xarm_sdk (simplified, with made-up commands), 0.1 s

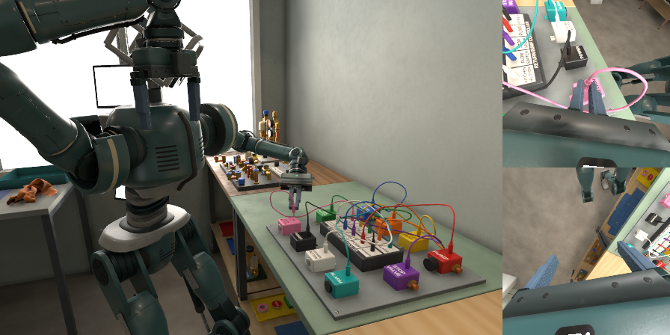R 300 -189 452, 0 0 -100, 0 100 0, 110. L 310 305 100, 27 -74 -62, -94 -34 0, 10. Base. Camera 750 -601 519, -54 80 -27, 83 55 -3
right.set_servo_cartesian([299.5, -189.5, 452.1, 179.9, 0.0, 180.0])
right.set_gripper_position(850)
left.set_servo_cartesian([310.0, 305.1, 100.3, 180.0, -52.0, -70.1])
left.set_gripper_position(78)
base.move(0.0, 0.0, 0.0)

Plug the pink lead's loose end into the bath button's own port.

right.set_servo_cartesian([299.6, -189.5, 452.1, 179.9, 0.0, 180.0])
left.set_servo_cartesian([310.7, 304.6, 93.3, 180.0, -52.0, -70.5])
left.set_gripper_position(0)
base.move(0.1, -0.1, 0.0)
